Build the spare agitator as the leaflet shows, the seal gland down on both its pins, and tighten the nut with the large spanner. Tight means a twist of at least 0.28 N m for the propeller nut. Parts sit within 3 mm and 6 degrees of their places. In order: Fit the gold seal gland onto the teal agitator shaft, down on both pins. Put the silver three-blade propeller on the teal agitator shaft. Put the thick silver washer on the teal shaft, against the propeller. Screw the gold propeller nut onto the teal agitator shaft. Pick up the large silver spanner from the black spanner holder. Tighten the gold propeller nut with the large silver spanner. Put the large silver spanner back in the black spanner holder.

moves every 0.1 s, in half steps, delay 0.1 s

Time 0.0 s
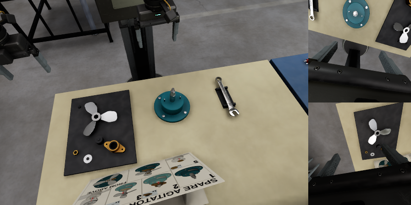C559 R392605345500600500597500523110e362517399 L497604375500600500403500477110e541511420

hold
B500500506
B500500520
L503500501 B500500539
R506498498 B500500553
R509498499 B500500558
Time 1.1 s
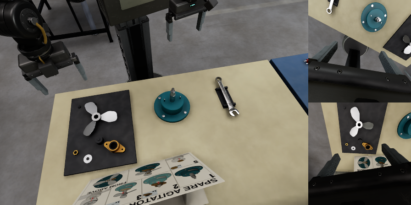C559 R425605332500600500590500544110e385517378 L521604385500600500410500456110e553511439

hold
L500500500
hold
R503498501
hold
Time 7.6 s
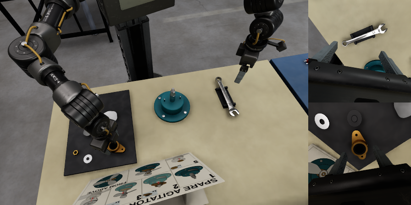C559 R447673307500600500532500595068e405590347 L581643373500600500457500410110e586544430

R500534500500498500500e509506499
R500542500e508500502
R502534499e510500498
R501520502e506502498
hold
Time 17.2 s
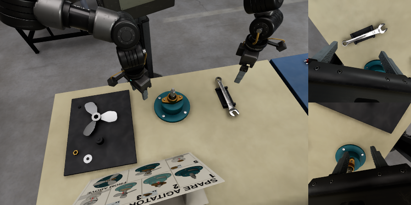C559 R472650351501600505426497567056e414553351 L581643373500600500457500410110e586544430

R393532479503452498500e407524499
R394532481503452498500e403534501
R391534480504452499500e406538505
R393532479504452499500e406544509
R393532479504452499500
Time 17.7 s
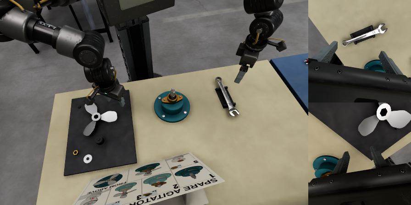C559 R445658346499600509405496532056e391561351 L581643373500600500457500410110e586544430

R396536480502452499500
R403542482502452499500e432536518
R430552487502462499500e454546510
R461558493503472501500
R485544496
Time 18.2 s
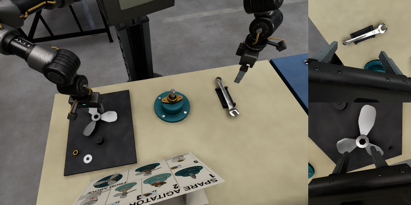C559 R424668342497599511400497496056e377571354 L581643373500600500457500410110e586544430

R497518499500494500500
hold
hold
hold
R499516498
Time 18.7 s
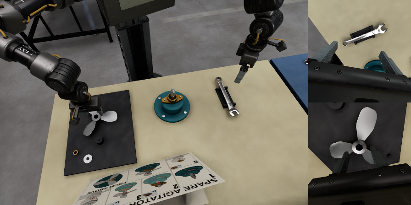C559 R422672342496599511400497491056e377572354 L581643373500600500457500410110e586544430

R501532497e502528496
R500536500e501538497
R499528503
R498516501
R500506500
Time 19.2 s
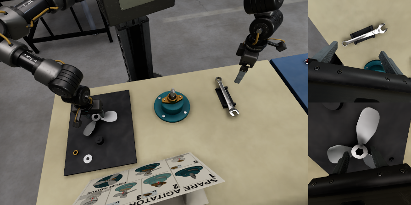C559 R422679342496599511400497492056e377578354 L581643373500600500457500410110e586544430

hold
R501500502500500500474
hold
hold
hold
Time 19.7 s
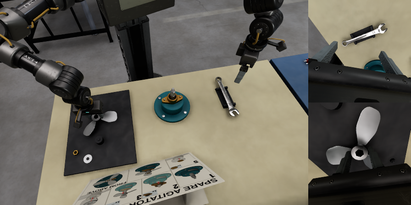C559 R422679342496599511400497492038e377578353 L581643373500600500457500410110e586544430

hold
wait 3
R500470500
R503440501500498500500
R524412503499488498500
R547402511498474497500
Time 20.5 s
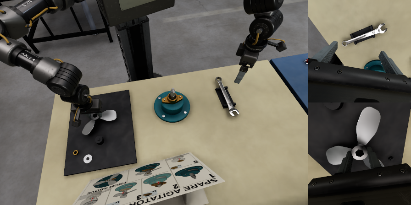C559 R423672342496599511400497491038e376573354 L581643373500600500457500410110e586544430

R578412514498464497500
R600432518498460497500
R611448520498460497500e594458478
R614452521498458497500e598454483
R614452523498458497500e606442492
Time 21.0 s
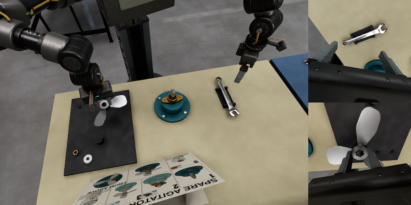C559 R444655346496600508408500461038e394562350 L581643373500600500457500410110e586544430

R614452523498458497500e608446498
R614450523497458495500e604450506
R614452523497458495500e602460510
R615458522497458495500e604470513
R615466522498460497500e605474517
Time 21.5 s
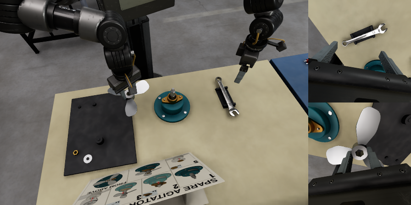C559 R472644351497600504428501431038e420551351 L581643373500600500457500410110e586544430

R618476523497460495500e608482522
R619486524495458496500e609490527
R618494526497460495500e605498529
R611500523498462497500e602500534
R587512517498472497500
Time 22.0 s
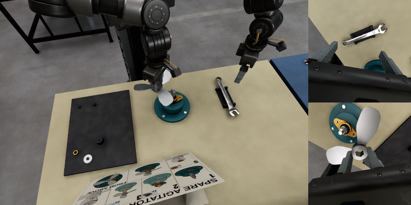C559 R501640357499600501456500410038e446549358 L581643373500600500457500410110e586544430

R557522512498484497500
R526518506
hold
R499498498
hold
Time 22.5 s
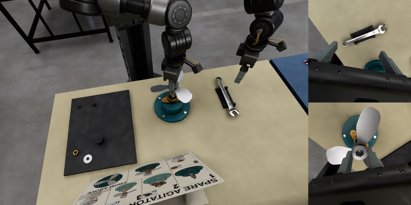C559 R511644359500600500465500406038e453551360 L581643373500600500457500410110e586544430

hold
R498500501
R498504501
R498508501
R500510500
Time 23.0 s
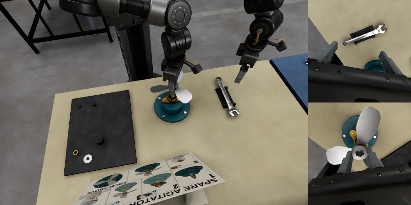C559 R511645359500600500465500406038e453552360 L581643373500600500457500410110e586544430

R500510500
R500508500
R498508501
R498508501
R499508503
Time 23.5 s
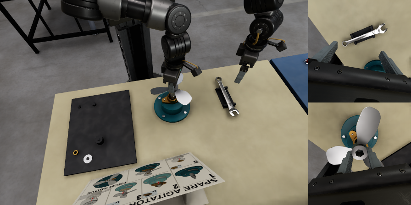C559 R511648359500600500465500406038e454554359 L581643373500600500457500410110e586544430

R501508502
R501510502
R500510500
R500508500
R498508501
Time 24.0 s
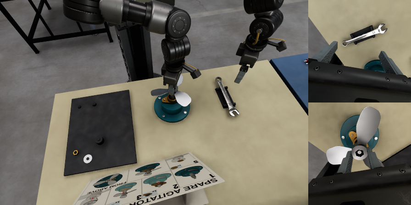C559 R511651359500600500465500406038e454556359 L581643373500600500457500410110e586544430

R498508501
R498510501
R500508500
R500510500
R500508500
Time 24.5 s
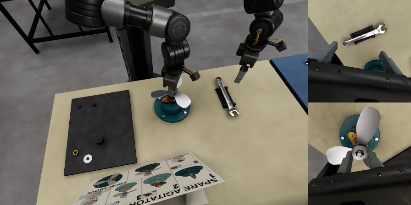C559 R511654359500600500465500406038e455559359 L581643373500600500457500410110e586544430

R498510501
R498506501
hold
hold
R500498500
hold
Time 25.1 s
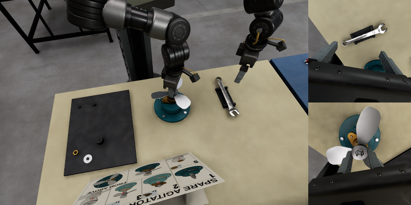C559 R511655359500600500465500406038e455559359 L581643373500600500457500410110e586544430

hold
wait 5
R500500500500500500514
R500500500500500500512
hold
hold
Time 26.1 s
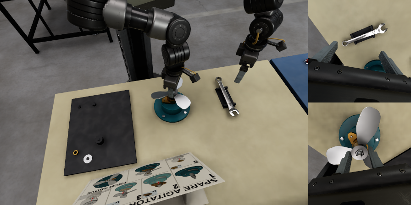C559 R511655359500600500465500406050e455560359 L581643373500600500457500410110e586544430

hold
hold
R498486501
R496470501
R483450490500498500505
R465444478
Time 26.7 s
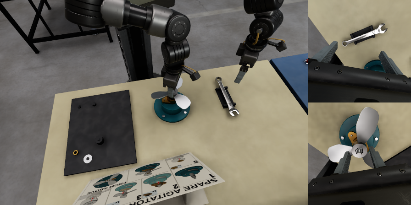C559 R510651358500600500466500406050e453556359 L581643373500600500457500410110e586544430

R439458457500496500500
R416484442500494500500
R402504432501492502497
R401508430500492500500
R402514432500494500500
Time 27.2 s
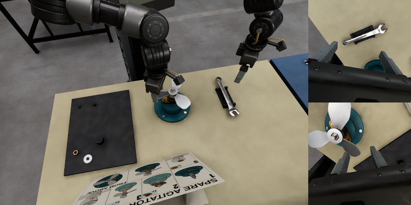C559 R491646344500600500471500404052e434552353 L581643373500600500457500410110e586544430

R403520434500494500500e421506484
R404526435500494500500
R404526432498492501500
R404528432498494501500e428530487
R404528432500494500500e432534489
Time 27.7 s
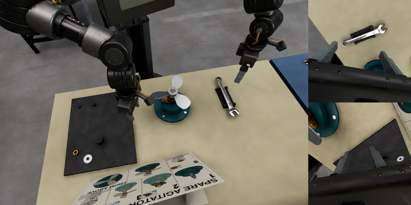C559 R467652328500600500476500403052e416556350 L581643373500600500457500410110e586544430

R404528432500494500500e431538492
R403526434500492500500e438538494
R404526435498494501500
R406526434498494501500e453534499
R406528434498494501500e458536500
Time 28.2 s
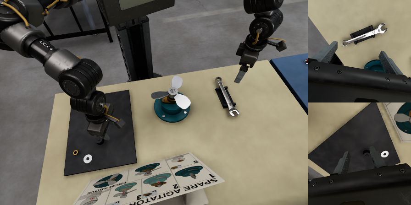C559 R444659312500600500481500402052e401564349 L581643373500600500457500410110e586544430

R403528434500492500500e466536500
R406530434500492500500e477536499
R411534438500494500500e491538497
R438548456498496501500e499548496
R462558473498496501500e504556495
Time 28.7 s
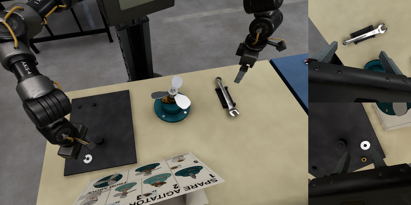C559 R422667297500600500487500401052e396574348 L581643373500600500457500410110e586544430

R486544490
R496518498
R503502501
hold
hold
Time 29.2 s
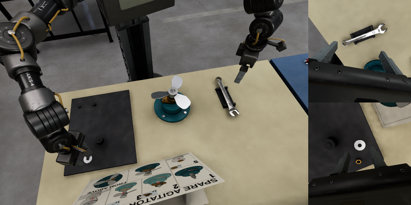C559 R420673295500600500488500401052e397580348 L581643373500600500457500410110e586544430

R500516500
R500532500
R500546500
R502544499
R500538500
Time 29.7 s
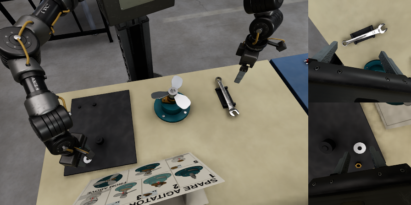C559 R420680295500600500488500401052e399584347 L581643373500600500457500410110e586544430

R500528500
R500516500
hold
hold
R500498500500500500478
hold
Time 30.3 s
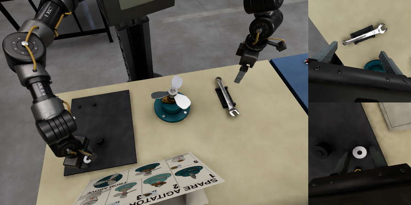C559 R420684295500600500488500401052e400587347 L581643373500600500457500410110e586544430

R500500500
hold
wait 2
R501500502500500500495
hold
hold
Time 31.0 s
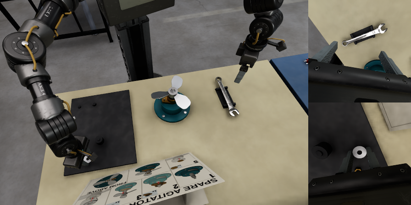C559 R420684295500600500488500401034e400587347 L581643373500600500457500410110e586544430

hold
R500472500
R501444502
R515416511
R534408525500498500500
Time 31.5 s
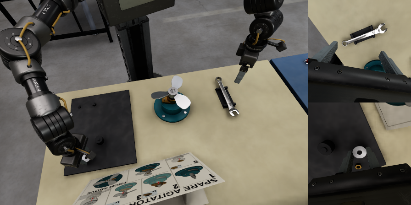C559 R421677295500600500488500401034e398584347 L581643373500600500457500410110e586544430

R561422543500496500500
R579444557
R591460564503496501500
R594464566
R594466566500496500500
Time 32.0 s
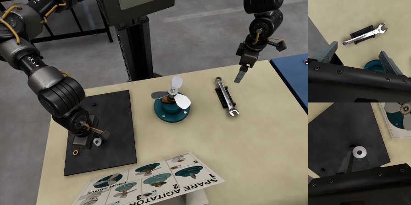C559 R440661309500600500491500400034e398571348 L581643373500600500457500410110e586544430

R596466568500496500500e543462499
R593466567e553462500
R596466568502496499500e562462501
R596468568502496499500e564460504
R594466566502496499500e571460507
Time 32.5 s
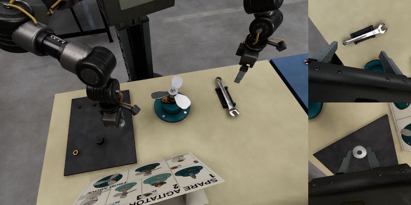C559 R463653325500600500494500400034e411563348 L581643373500600500457500410110e586544430

R594466566500496500500e572468509
R594466566
R594470566500496500500e579472516
R596478568e586466523
R597486569500496500500
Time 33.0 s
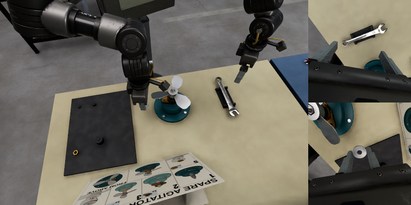C559 R484646340500600499496499400034e425557350 L581643373500600500457500410110e586544430

R597492569500496500500
R596498568502496499500
R589504562
R569516547
R544524532
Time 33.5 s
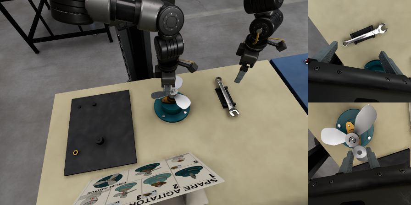C559 R508646357500600500499500400034e451555358 L581643373500600500457500410110e586544430

R521520517
hold
hold
R498500501500498500500
R500500500
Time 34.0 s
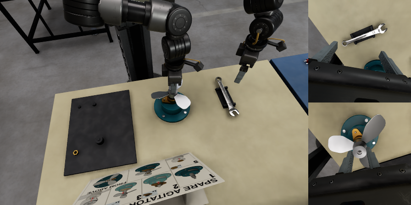C559 R511648359500600500499500400034e454557358 L581643373500600500457500410110e586544430

hold
hold
hold
R500504500
R500508500
R500512500
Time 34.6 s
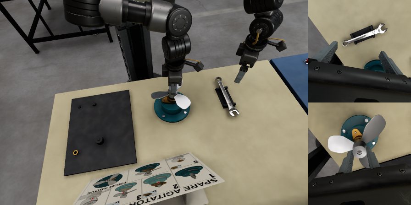C559 R511649359500600500500500400034e454558358 L581643373500600500457500410110e586544430

R500512500
R500512500
R500510500
R500510500
R500510500
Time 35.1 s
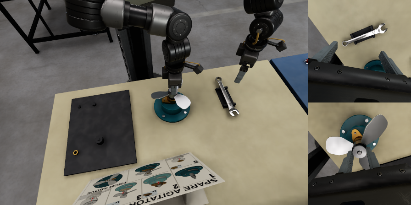C559 R511652359500600500500500400034e454560358 L581643373500600500457500410110e586544430

R498510501
R498508501
hold
hold
R500500500500500500514
R500500500500500500510
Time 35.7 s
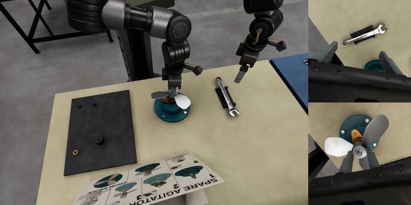C559 R511653359500600500500500400034e454561358 L581643373500600500457500410110e586544430

hold
hold
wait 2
R500484500
R496468498500500500492
R478456489
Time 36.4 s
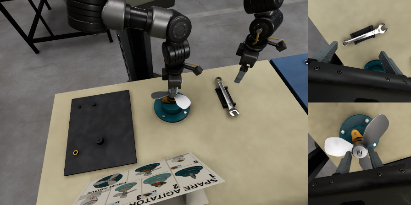C559 R511652359500600500500500400038e454559358 L581643373500600500457500410110e586544430

R454458476
R425474459500498500500
R407492450500496500500e414484474
R399504446e407492475
R398508444500496500500e405494478
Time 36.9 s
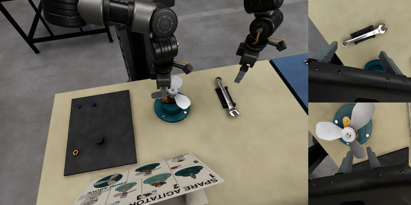C559 R496645350500600500502500400036e436554353 L581643373500600500457500410110e586544430

R399514446
R399520446501496502500
R400522447
R401524445500496500500
R399524446
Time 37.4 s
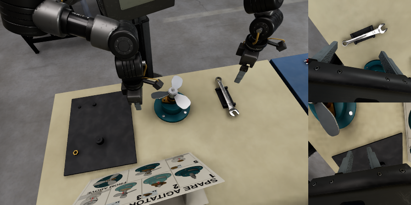C559 R472649337500600500504500400036e414556350 L581643373500600500457500410110e586544430

R400524447500496500500
R400524447
R402524446498496501500
R402522446
R402522446498496501500e437526507
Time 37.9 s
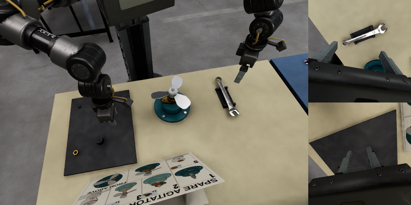C559 R450655325500600500507500400036e399560350 L581643373500600500457500410110e586544430

R402522446500496500500
R399524446
R402524446500498500500e454532508
R400524447498496501500e459534507
R403526448e472526505
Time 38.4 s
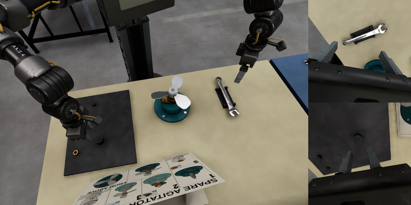C559 R423661310500600500510500401036e383569352 L581643373500600500457500410110e586544430

R408532452498496501500e482528503
R434548465e492544498
R465556481500498500500e495548496
R487542492e502532496
R496518498
